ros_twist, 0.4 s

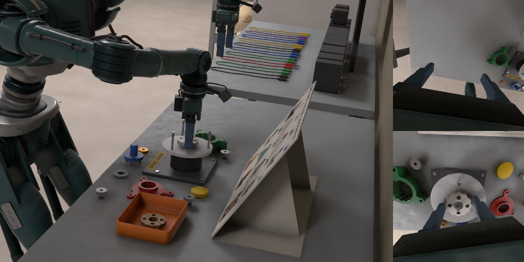R 451 -36 908, -1 0 -100, 27 -96 0, 66. L 440 352 1062, 0 0 -100, 0 -100 0, 110. Base. Camera 841 -1533 1540, -22 90 -37, 96 27 8

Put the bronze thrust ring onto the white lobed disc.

right_twist: {linear: {x: 0.000, y: 0.000, z: 0.070}, angular: {x: 0.00, y: 0.00, z: 0.00}}
right_gripper: {position: 0.066}
left_twist: {linear: {x: 0.000, y: 0.000, z: 0.000}, angular: {x: 0.00, y: 0.00, z: 0.00}}
left_gripper: {position: 0.110}
cmd_vel: {linear: {x: 0.000, y: 0.000}, angular: {z: 0.000}}
